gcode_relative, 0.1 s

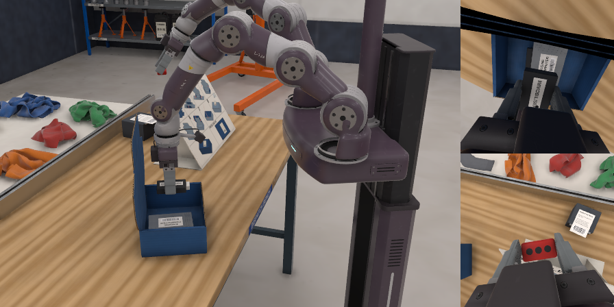R 517 -543 341, 56 2 -83, 4 -100 0, 61. L 484 31 159, -1 0 -100, 1 -100 0, 51. Base. Camera 440 1312 821, -9 -91 -41, -100 10 -1

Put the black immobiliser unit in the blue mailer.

T1 G91 G1 X0.0 Y0.0 Z0.0 A0.0 B0.0 C0.0 S51.0
T2 G91 G1 X-0.1 Y0.5 Z-8.5 A0.0 B0.0 C0.0 S43.3
